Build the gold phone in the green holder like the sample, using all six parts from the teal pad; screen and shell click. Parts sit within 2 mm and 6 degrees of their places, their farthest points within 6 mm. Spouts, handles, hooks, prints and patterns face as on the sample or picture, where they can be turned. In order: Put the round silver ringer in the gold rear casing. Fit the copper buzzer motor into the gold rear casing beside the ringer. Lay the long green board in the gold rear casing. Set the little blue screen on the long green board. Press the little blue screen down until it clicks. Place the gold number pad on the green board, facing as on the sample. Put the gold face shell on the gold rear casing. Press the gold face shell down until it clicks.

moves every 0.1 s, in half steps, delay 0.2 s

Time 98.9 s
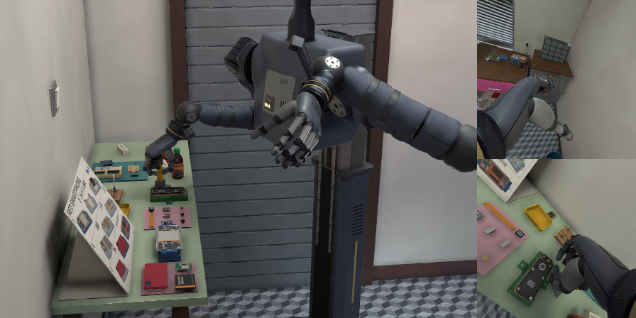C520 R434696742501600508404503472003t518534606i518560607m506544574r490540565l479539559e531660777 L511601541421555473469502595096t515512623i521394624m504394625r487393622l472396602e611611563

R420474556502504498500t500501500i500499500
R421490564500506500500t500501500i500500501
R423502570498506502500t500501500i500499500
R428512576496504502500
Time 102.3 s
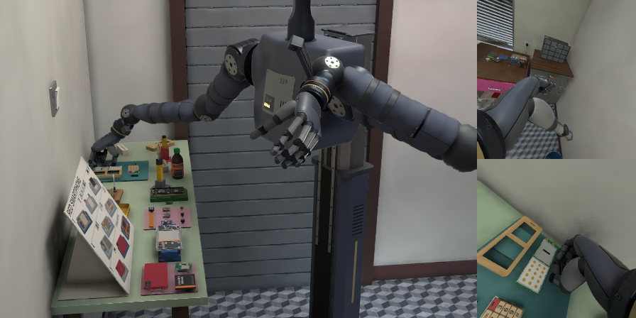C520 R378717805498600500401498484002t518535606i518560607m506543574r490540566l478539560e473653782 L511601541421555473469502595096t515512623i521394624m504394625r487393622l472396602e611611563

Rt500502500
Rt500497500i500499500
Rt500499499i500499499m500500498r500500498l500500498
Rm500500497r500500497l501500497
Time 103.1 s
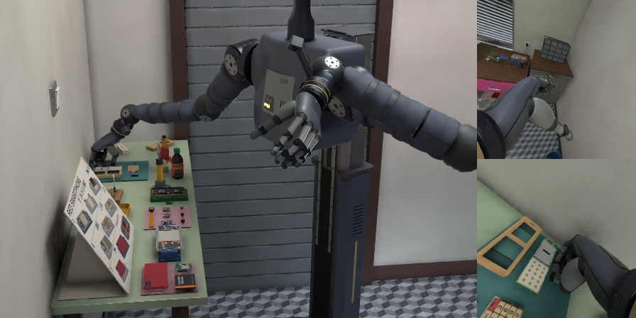C520 R378717805498600500401499484000t517537606i519555607m506544572r490540564l479539558e473653782 L511601541421555473469502595096t515512623i521394624m504394625r487393622l472396602e611611563

R500464498500500502500
R507446491
R517436481500500502500
R531432462502500504500
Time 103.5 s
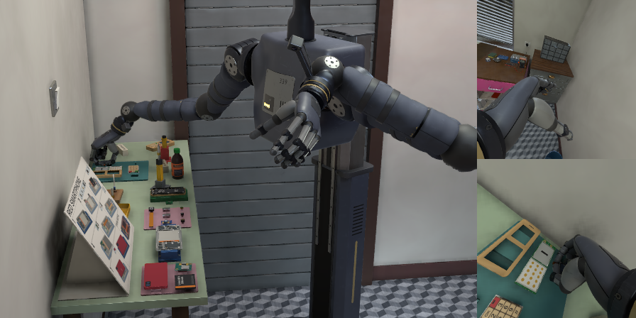C520 R378713805498600500401498484000t517536606i519554608m506544569r491541562l479540556e475653783 L511601542421555473469502595096t515512623i521394624m504394625r487393622l472396602e611611563

R544434443502502506500
R549444426502502506500
R550458416502500506500
R549470408500500506500
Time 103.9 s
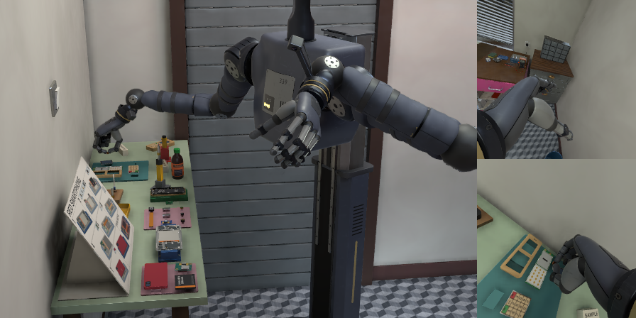C520 R384698797495600502401495485000t517536606i519554608m506544569r491541562l479540556e488653788 L511601542421555473469502595096t515512623i521394624m504394625r487393622l472396602e611611563

R547478406500500506500
R547484404501500508500
R549490404501500508500
R555492406501500508500
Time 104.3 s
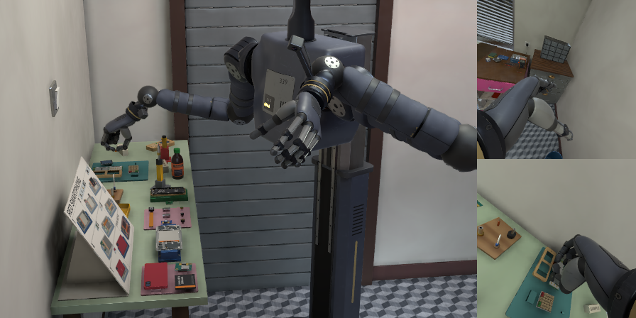C520 R394691781491599504402491485000t517536606i519554608m506544569r491541562l479540556e502658785 L511601541421555473469502595096t515512623i521394624m504394625r487393622l472396602e611611563

R559496409501500508500
R568500417498500506500
R577504426498500504500
R586510439498502502500
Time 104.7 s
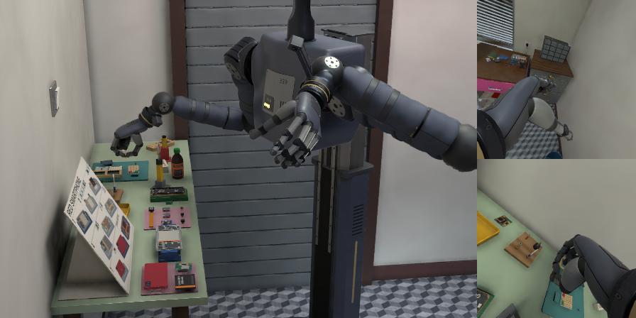C520 R407689757483598505402484485000t517536606i519554608m506544569r491541562l479540556e514665777 L511601541421555473469502595096t515512623i521394624m504394625r487393622l472396602e611611563

R591518455e596486469
R594528471498500496500e595452507
R593536485497500492500e588436517
R582546496497502486500e571448505
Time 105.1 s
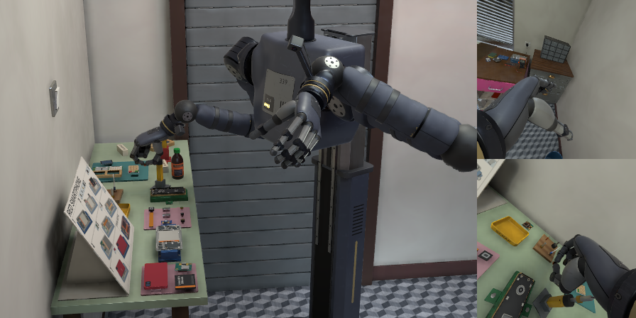C520 R425691744481598504403482487000t517536606i519554608m506544569r491541562l479540556e533666768 L511601541421555473469502595096t515512623i521394624m504394625r487393622l472396602e610611563

R564552501495502482500e548466496
R542554503495502482500e520484500
R524550504495502482500e500498504
R510540503e494504502
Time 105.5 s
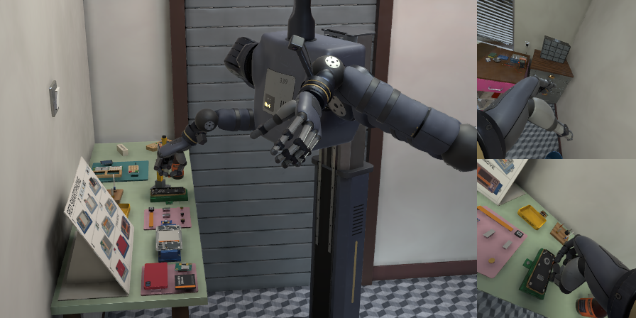C520 R444700742490599502401490488000t517536606i519554608m506544569r491541562l479540556e549655769 L511601542421555473469502595096t515512623i521394624m504394625r487393622l472396602e611611563

R502528502500500496500e496504498
R500516500500500498500e498504498
hold
R500500500
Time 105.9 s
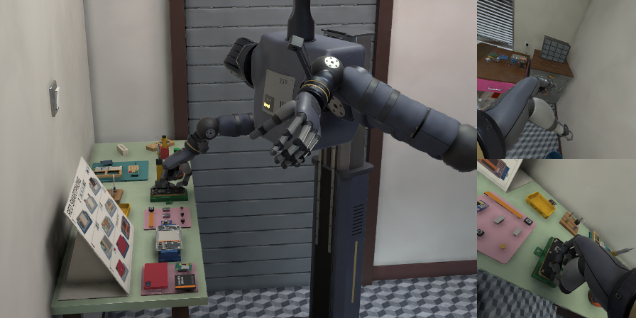C520 R447709742498600500401498489000t517536606i519554608m506544569r491541562l479540556e549655769 L511601542421555473469502595096t515512623i521394624m504394625r487393622l472396602e611611563

hold
hold
hold
R498502502508500501500
R498504502516500501500
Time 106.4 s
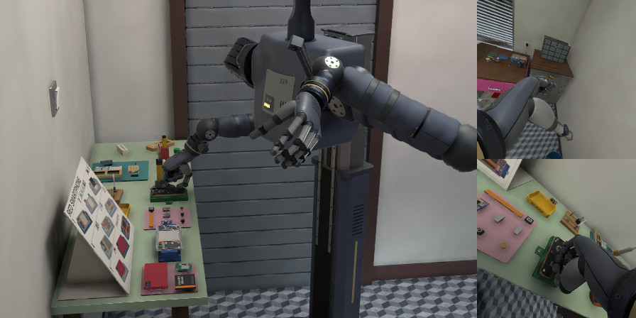C520 R447710742498600500401498489000t517536606i519554608m506544569r491541562l479540556e548655769 L511601541421555473469502595096t515512623i521394624m504394625r487393622l472396602e611611563

R500506502
R500506502
hold
hold
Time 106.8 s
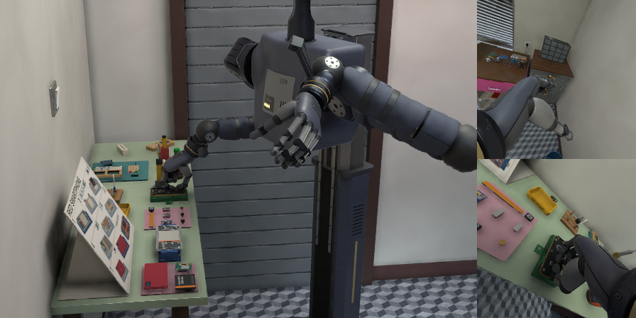C520 R447711743498600507401499489000t517536606i519554608m506544569r491541562l479540556e548657767 L511601541421555473469502595096t515512623i521394624m504394625r487393622l472396602e611611563

hold
hold
R500498498
R500496498
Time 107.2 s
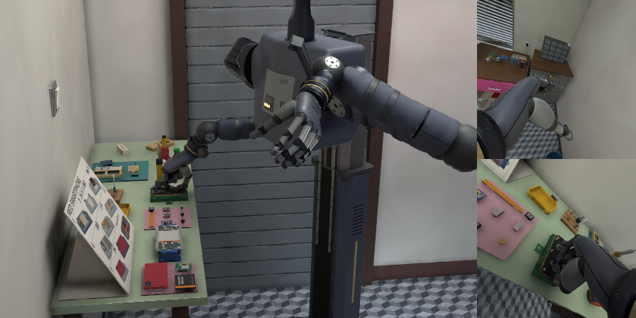C520 R447711743498600507401499489000t517536606i519554608m506544569r491541562l479540556e549657767 L511601541421555473469502595096t515512623i521394624m504394625r487393622l472396602e611611563

R500498500
R500502502
R500504500
hold
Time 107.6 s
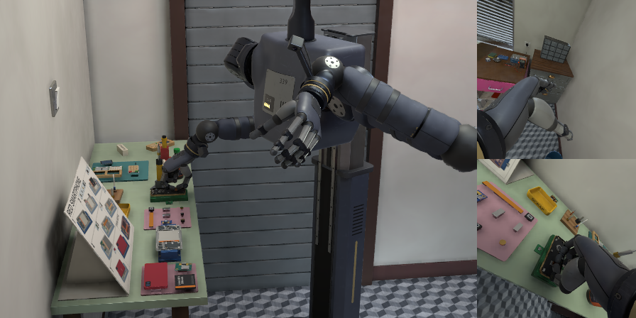C520 R447711743498600507401499489000t517536606i519554608m506544569r491541562l479540556e548657767 L511601541421555473469502595096t515512623i521394624m504394625r487393622l472396602e611611563

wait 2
Rt500501500i500499500
Rt500499500i500499500
Rt500498500i500502500
Rt500497500i500503499
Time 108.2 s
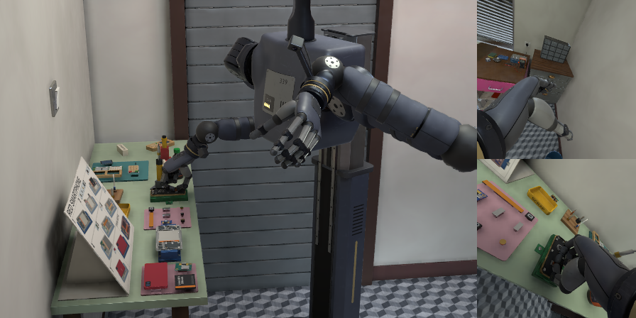C520 R447711743498600507401499489000t517536606i519554608m506544569r491541562l479540556e548657767 L511601541421555473469502595096t515512623i521394624m504394625r487393622l472396602e611611563

Rt500495500i499508500m500500501r500500501l500500501
Rt500497500i499507500m500500502r500500502l500500502
Rt500498500l500499502
Rm500500502r500500502l500499502
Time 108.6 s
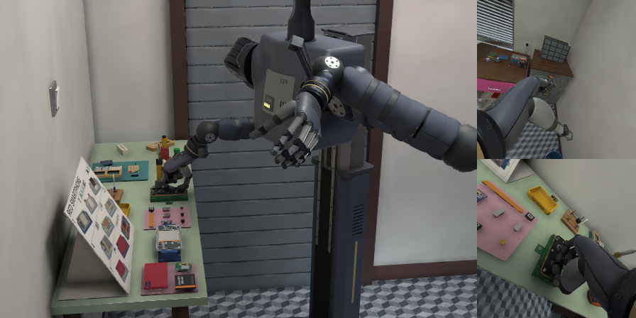C520 R447711743498600507401499489001t517534606i519556607m506544569r491541562l479540556e548657767 L511601541421555473469502595096t515512623i521394624m504394625r487393622l472396602e611611563

Rm500500502r499500502
Rm500500502l500500501
Rm500500502
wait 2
Rt500505500i500495500m500500501
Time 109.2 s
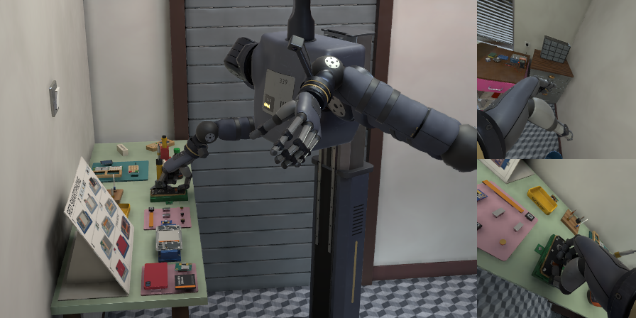C520 R447711743498600507401499489006t517532606i518563608m506543574r490541566l478539559e548657767 L511601541421555473469502595096t515512623i521394624m504394625r487393622l472396602e611611563

hold
hold
Ri500495500
Ri500495500
Rt500501500i500495500
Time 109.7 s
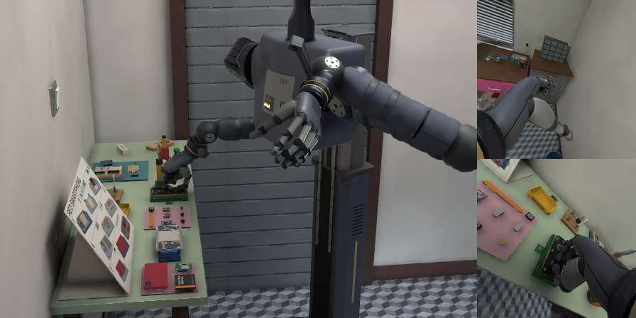C520 R447711743498600507401499489000t517536606i518558608m506543574r490541566l478539559e548657767 L511601541421555473469502595096t515512623i521394624m504394625r487393622l472396602e611611563

Rt501502500i501495499
Rt500499500i500499499
Rt500500499i500498498m500500498r500500499l501500499
Rm500500497r500500498l501500498
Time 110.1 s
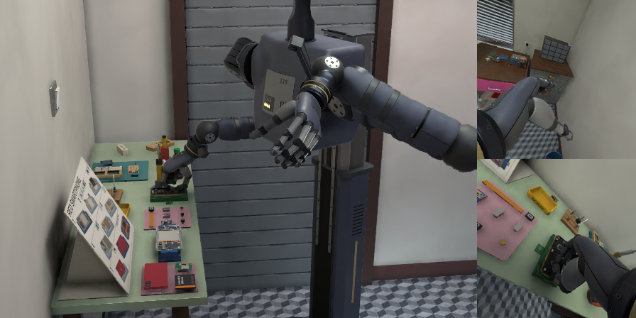C520 R447711743498600507401499489000t517537607i519554609m506543574r490541566l478539559e548657767 L511601541421555473469502595096t515512623i521394624m504394625r487393622l472396602e611611563

Rt500503499i500498500r500500497
Rm500500497l500500498
Rr500500498
Rt501502499l500500499
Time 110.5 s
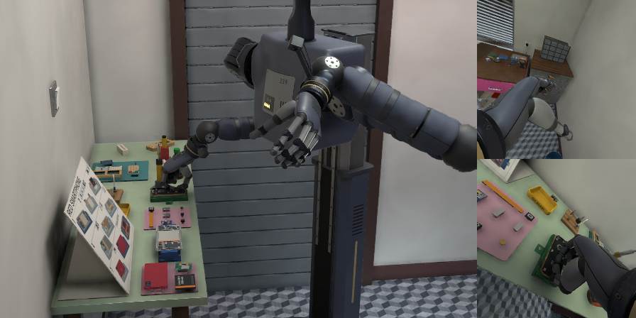C520 R447711743498600507401499489000t517536606i519554608m507543572r490541563l479539557e548657767 L511601541421555473469502595096t515512623i521394624m504394625r487393622l472396602e611611563

hold
Rt500501499i500499499
Rt499500500i500501500r500500501
Rt500499500i500502500
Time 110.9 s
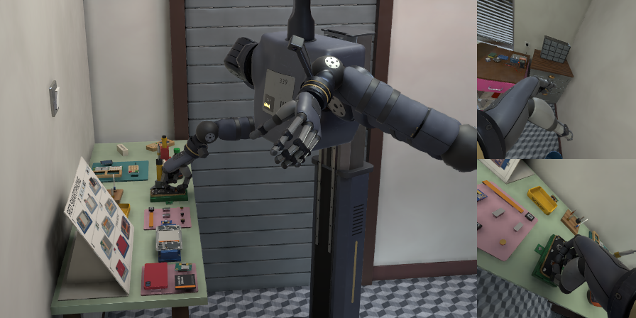C520 R447711743498600507401499489000t517536607i519554608m507543570r490540562l478540556e548657767 L511601541421555473469502595096t515512623i521394624m504394625r487393622l472396602e611611563

Rt500497500i500503500
Rt500494500i499508500m500500501l500500501
Rt500496500m500500502r500500502l500500502
hold
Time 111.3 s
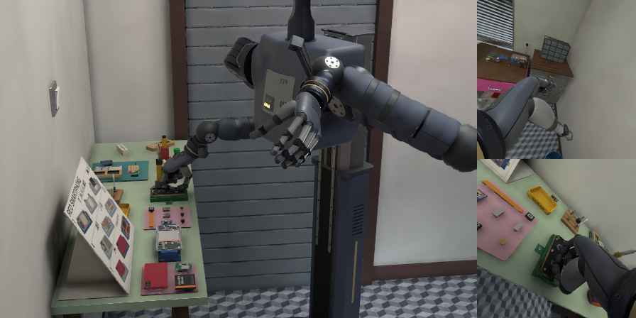C520 R447711743498600507401499489000t517534606i519556608m507543570r490540563l478540556e548657767 L511601541421555473469502595096t515512623i521394624m504394625r487393622l472396602e611611563

Rm500500502r500500502
Rm500500502l501500501
Rm500500502r500500501
Rr500500501
Rl500500501
hold
Rt501505500i501494500
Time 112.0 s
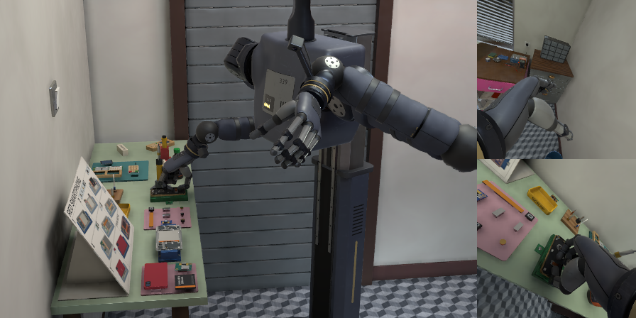C520 R447711743498600507401499489006t517531607i518562608m507543574r490540566l479539559e548657767 L511601541421555473469502595096t515512623i521394624m504394625r487393622l472396602e611611563

hold
hold
Rt500502500i501494500
Ri500494500m500500501
Rt499501500i500495499
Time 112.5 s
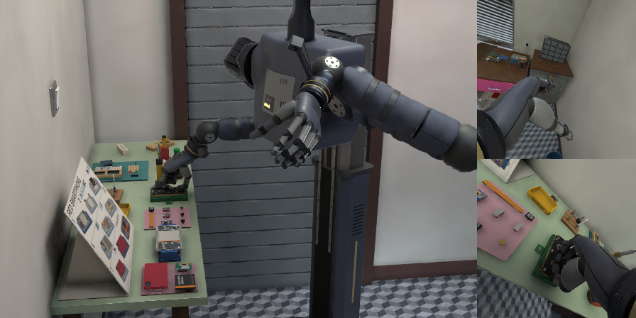C520 R447711743498600507401499489000t518536607i519557608m507543574r490540566l478539560e548657767 L511601541421555473469502595096t515512623i521394624m504394625r487393622l472396602e611611563

Rt500499499i500499499
Rt500501498i500498498m500500498r500500498l500500499
Rt501502498i501497498m500500497r500500497l500500498
Rl501500497
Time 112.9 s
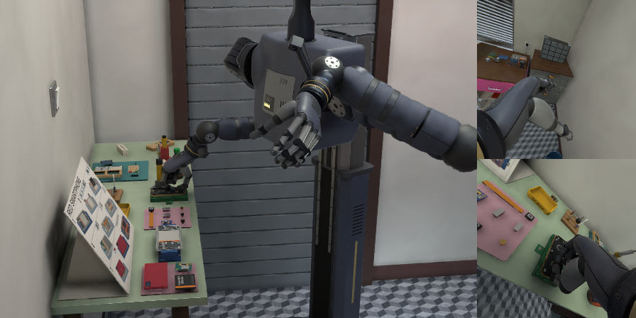C520 R447711743498600507401499489000t517535607i519553608m507543574r490540566l478539560e548657767 L511601541421555473469502595096t515512623i521394624m504394625r487393622l472396602e611611563

Rm500500497r500501498
Rr500501498
Rl500500499
Rt500501500i500499500r500500499
Rt499500500i499500500m500500501r500499501l500500501
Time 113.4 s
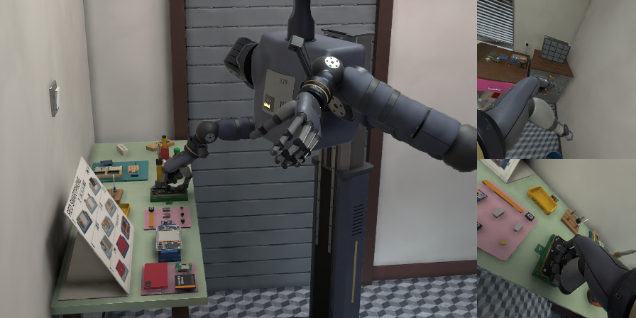C520 R447711743498600507401499489000t518535606i519553608m507543570r490541562l479539557e548657767 L511601541421555473469502595096t515512623i521394624m504394625r487393622l472396602e611611563

Rt500498500i500502500l500500501
Rt500497500i500503500r500500501
Rt500493500i499510500m500500501r500500501
Rt500497500m500500502r500500502l500500501
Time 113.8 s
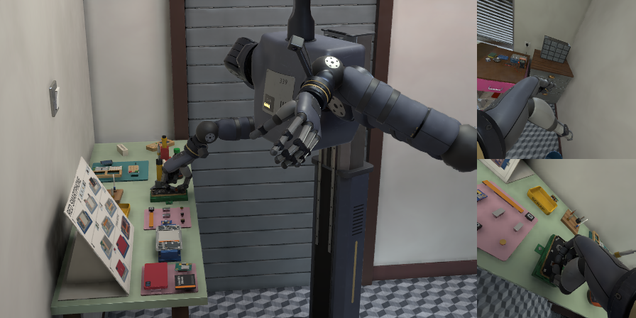C520 R447711743498600507401499489000t517535606i519553608m507543570r490540563l479539557e548657767 L511601541421555473469502595096t515512623i521394624m504394625r487393622l472396602e611611563

Rt500499500m500500503l500500502
Rt500502500r500500502
hold
Rr500500501
